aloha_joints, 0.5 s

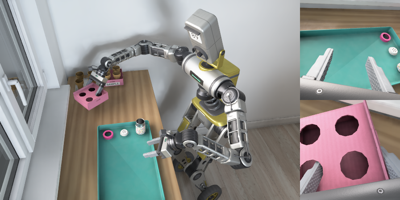R joints 66 69 -68 81 -91 45 -11, 588 -422 100, 66 20 -73, 30 -95 0, 93. L joints 40 52 -16 107 -101 70 -11, 535 239 222, 62 -55 -56, -66 -75 0, 60. Torso joints 406. Base. Camera 881 898 1147, -36 -67 -65, -88 48 0
[0.707, 0.907, -0.280, 1.868, -1.765, 1.222, -0.192, 0.55, 1.146, 1.209, -1.185, 1.407, -1.588, 0.784, -0.186, 0.85, 0.406, 0.000, 0.000, 0.000]

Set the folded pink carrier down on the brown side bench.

[0.707, 0.907, -0.280, 1.868, -1.765, 1.222, -0.192, 0.55, 1.015, 1.156, -1.211, 1.328, -1.571, 0.626, -0.256, 0.80, 0.406, 0.000, 0.000, 0.000]
